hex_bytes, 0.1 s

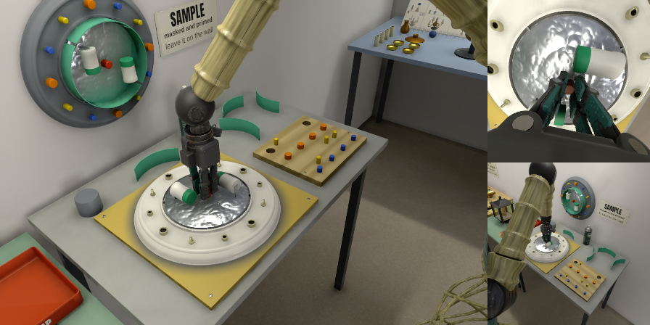R -114 627 753, 1 100 0, 70 -1 -72, 15. Base. Camera 691, -2 59 81, 100 3 0

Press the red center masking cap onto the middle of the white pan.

8008007CE800800800BFD800800800
